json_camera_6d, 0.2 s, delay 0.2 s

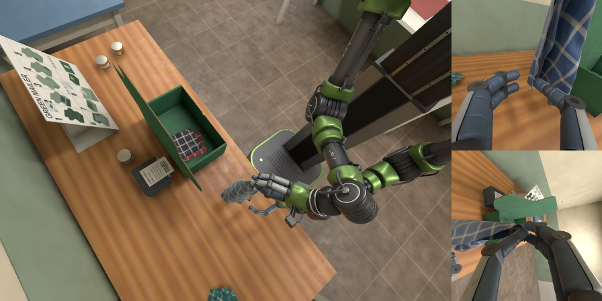R 86 90 590, -90 -30 31, -7 -61 -79, 0, tips 0 -6 146, 12 6 147, -12 3 148. L 93 186 762, -98 21 3, -19 -94 29, 22, tips 0 20 144, 12 -20 146, -12 -19 146. Base. Camera 934, 12 -32 -94
{"right": {"position": [0.086, 0.090, 0.590], "rotation": [-0.424, 0.732, -0.533, -0.071, -0.614, -0.786], "gripper": 0.000, "thumb": [0.000, -0.006, 0.146], "index": [0.012, 0.006, 0.147], "middle": [-0.012, 0.003, 0.148]}, "left": {"position": [0.093, 0.186, 0.762], "rotation": [-0.089, -0.282, -0.955, -0.190, -0.937, 0.294], "gripper": 0.022, "thumb": [0.000, 0.020, 0.144], "index": [0.012, -0.020, 0.146], "middle": [-0.012, -0.019, 0.146]}, "base": [0.000, 0.000, 0.000]}

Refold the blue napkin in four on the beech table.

{"right": {"position": [0.086, 0.091, 0.590], "rotation": [-0.424, 0.732, -0.533, -0.071, -0.614, -0.786], "gripper": 0.000, "thumb": [0.000, 0.006, 0.141], "index": [0.012, -0.004, 0.143], "middle": [-0.012, -0.007, 0.144]}, "left": {"position": [0.092, 0.183, 0.763], "rotation": [-0.089, -0.282, -0.955, -0.190, -0.937, 0.294], "gripper": 0.018, "thumb": [0.000, 0.018, 0.145], "index": [0.012, -0.018, 0.146], "middle": [-0.012, -0.016, 0.146]}, "base": [0.000, 0.000, 0.000]}
